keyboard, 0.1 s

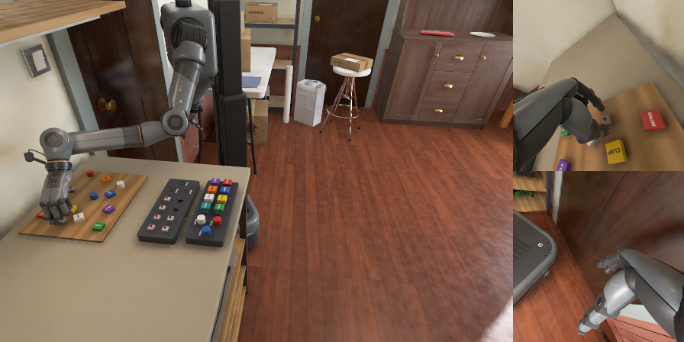R -395 900 1676, 23 97 8, -90 25 -35, 96, tips 17 -13 122, 29 106 123, 6 107 125, -18 107 121. L -572 631 651, -1 100 -1, -16 1 99, 14, tips 17 -25 124, 25 -67 125, 6 -44 75, -13 -40 67. Base. Camera 1468, 0 58 82, 100 -1 0

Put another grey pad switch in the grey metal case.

L> f3
